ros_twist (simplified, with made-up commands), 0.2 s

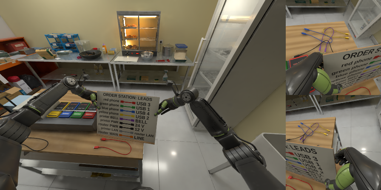R 500 -48 180, -32 69 -65, 86 -8 -51, 56, tips 15 11 124, 21 82 125, 4 82 125, -12 83 121, -27 85 109. L 533 306 175, -45 -60 -66, -86 9 50, 56, tips 15 -11 124, 21 -83 125, 4 -82 125, -12 -82 122, -28 -85 109. Base. Head 4 39. Camera 110 7 630, 77 5 -63, 7 -100 0

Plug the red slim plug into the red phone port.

right_twist: {linear: {x: -0.007, y: -0.065, z: 0.013}, angular: {x: 0.00, y: 0.00, z: 0.00}}
right_gripper: {position: 0.056}
right_thumb: {thumb_x: 0.000, thumb_y: 0.000, thumb_z: 0.000}
right_index: {index_x: 0.000, index_y: 0.000, index_z: 0.000}
right_middle: {middle_x: 0.000, middle_y: 0.000, middle_z: 0.000}
right_ring: {ring_x: 0.000, ring_y: 0.000, ring_z: 0.000}
right_little: {little_x: 0.000, little_y: 0.000, little_z: 0.000}
left_twist: {linear: {x: 0.008, y: 0.066, z: 0.012}, angular: {x: 0.00, y: 0.00, z: 0.00}}
left_gripper: {position: 0.056}
left_thumb: {thumb_x: 0.000, thumb_y: 0.000, thumb_z: 0.000}
left_index: {index_x: 0.000, index_y: 0.005, index_z: 0.001}
left_middle: {middle_x: 0.000, middle_y: 0.000, middle_z: 0.000}
left_ring: {ring_x: 0.000, ring_y: 0.000, ring_z: 0.000}
left_little: {little_x: 0.000, little_y: 0.000, little_z: 0.000}
cmd_vel: {linear: {x: 0.000, y: 0.000}, angular: {z: 0.00}}
head: {pan: 0.00, tilt: 0.00}
